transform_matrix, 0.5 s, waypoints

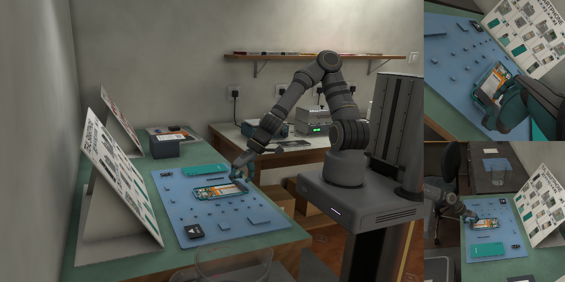R 400 -76 23, -4 1 -100, 100 -3 -4, 10, tips 15 23 91, 15 56 92, 5 37 62. Base. Camera 804 749 452, -32 -90 -30, -94 33 1
matrix: 0.031 0.999 -0.037 0.400 0.999 -0.031 0.011 -0.076 0.010 -0.037 -0.999 0.023; gripper: 0.010; thumb: 0.015 0.023 0.091; index: 0.015 0.056 0.092; middle: 0.005 0.037 0.062
base: 0.000 0.000 0.000

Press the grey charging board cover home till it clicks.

matrix: 0.001 0.999 -0.050 0.386 1.000 -0.001 0.003 -0.080 0.003 -0.050 -0.999 0.026; thumb: 0.015 0.023 0.090; index: 0.015 0.055 0.091
